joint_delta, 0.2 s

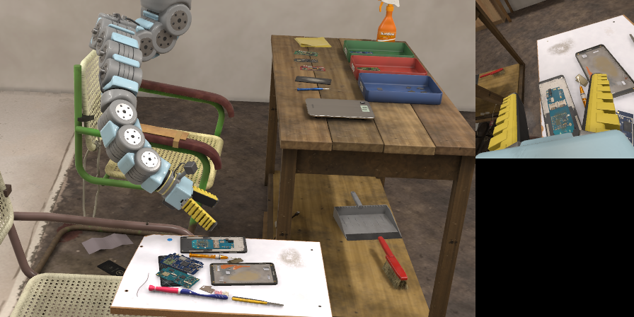R joints 50 38 -36 -12 89 -23 60, 696 194 97, -2 82 -58, 100 2 0, 92. Torso joints 5. Base. Camera 2272 262 962, -91 -1 -41, -3 100 4

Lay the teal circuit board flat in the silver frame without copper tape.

R509497502504483497513500 T501 B500500500
